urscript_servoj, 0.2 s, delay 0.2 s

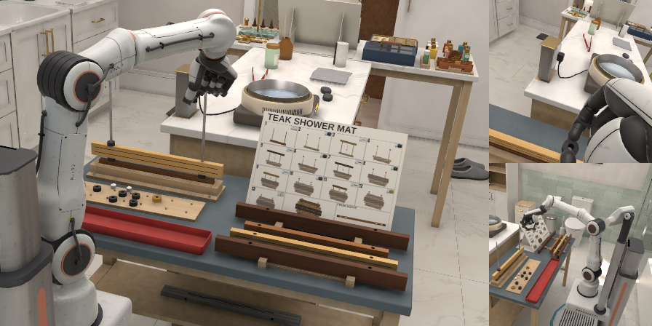R joints 23 2 87 10 74 -41, 622 -78 317, 2 34 -94, 100 -5 0, 7, tips 25 46 154, 26 84 156, 9 64 89, -14 60 80, -31 59 72. Torso joints 284. Base. Camera -881 -625 856, 88 23 -41, 28 -96 7
servoj([0.3989, 0.0285, 1.5194, 0.1811, 1.2921, -0.7198])
rq_move(242)
set_thumb([0.025, 0.046, 0.154])
set_index([0.026, 0.084, 0.156])
set_middle([0.009, 0.064, 0.089])
set_ring([-0.014, 0.060, 0.080])
set_little([-0.031, 0.059, 0.072])
set_torso([0.284])
set_base([0.000, 0.000, 0.0000])

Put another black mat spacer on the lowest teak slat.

servoj([0.4182, 0.2425, 1.1930, 0.1271, 1.4658, -0.7939])
rq_move(255)
set_thumb([0.026, 0.051, 0.152])
set_index([0.026, 0.080, 0.154])
set_little([-0.030, 0.058, 0.073])
set_base([0.000, 0.000, -0.0002])
